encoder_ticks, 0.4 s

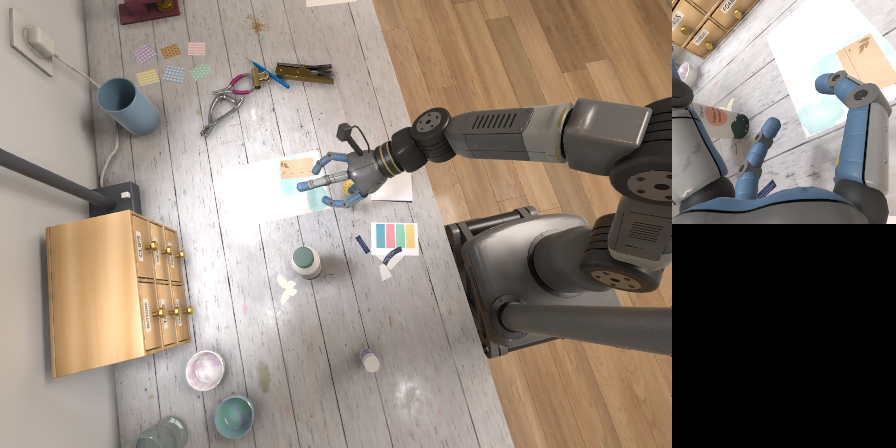R joints -48 27 106 89 35 55, 262 467 839, -4 82 -57, 14 -56 -82, 126, tips 0 -102 102, 44 0 123, 0 93 110, -14 0 123. Torso joints 33. Camera 61 505 1447, 21 -7 -97, -23 -97 2
1500,2355,3259,3062,2447,2676,126,0,-102,102,44,0,123,0,93,110,-14,0,123,33

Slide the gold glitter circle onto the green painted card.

1502,2356,3258,3062,2445,2663,126,0,-102,102,44,0,123,0,98,106,-13,0,123,33
